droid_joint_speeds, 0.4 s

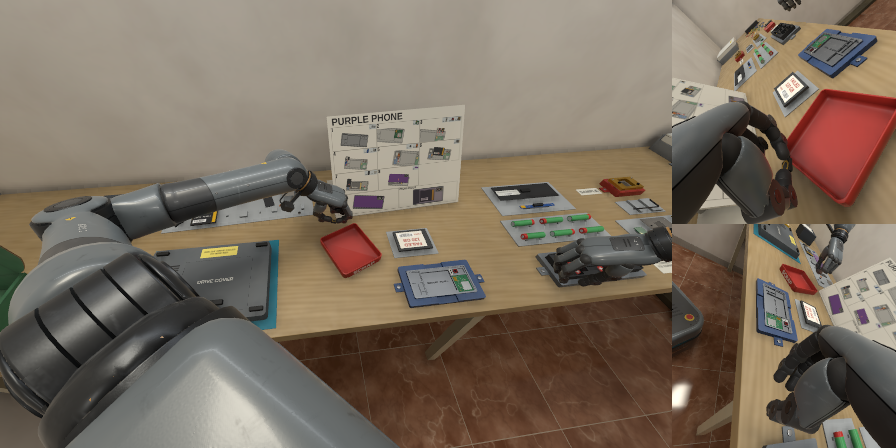R joints 62 40 -43 51 101 -91 -86, 650 -221 100, 0 -1 -100, -24 97 -1, 21, tips 17 28 124, 25 66 125, 6 66 125, -14 66 121. L joints -3 73 -10 115 88 -48 -31, 500 329 66, 7 -4 -100, -66 75 -8, 3, tips 17 -32 107, 25 -57 109, 6 -44 65, -13 -42 58. Torso joints 653. Base. Head 36 49. Camera 113 46 605, 53 38 -76, 59 -81 0

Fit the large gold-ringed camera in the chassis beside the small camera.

[0.00, 0.00, 0.00, 0.00, 0.00, 0.00, 0.00, 0.78, 0.000, 0.000, 0.000, 0.000, 0.000, 0.000, 0.000, 0.000, 0.000, 0.000, 0.000, 0.000, 0.42, -0.48, -0.67, 0.29, -1.58, -0.01, 1.26, 1.00, 0.000, 0.000, 0.000, 0.000, 0.000, 0.000, 0.000, 0.000, 0.000, 0.000, 0.000, 0.000, 0.000, 0.000, 0.000, 0.000, 0.00, 0.00]
